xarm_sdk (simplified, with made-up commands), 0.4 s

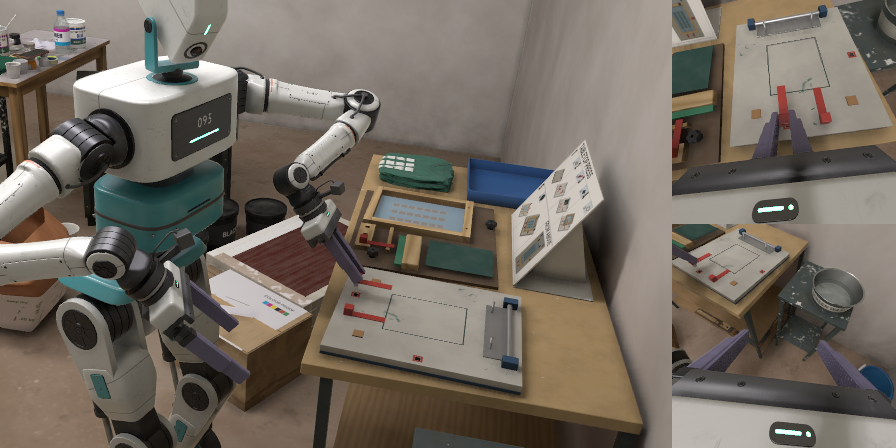R 450 -342 993, 54 45 -71, 64 -77 0, 128. L 458 145 897, 62 15 -77, 24 -97 0, 19. Base. Camera 971 -1179 1719, -36 82 -45, 89 44 9
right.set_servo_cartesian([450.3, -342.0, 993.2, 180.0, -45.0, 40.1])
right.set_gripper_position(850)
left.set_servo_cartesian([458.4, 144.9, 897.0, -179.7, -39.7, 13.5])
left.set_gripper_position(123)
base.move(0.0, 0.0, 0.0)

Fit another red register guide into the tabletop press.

right.set_servo_cartesian([450.2, -341.7, 993.2, 180.1, -45.0, 40.0])
left.set_servo_cartesian([459.3, 143.1, 883.1, -180.1, -39.7, 13.4])
left.set_gripper_position(0)
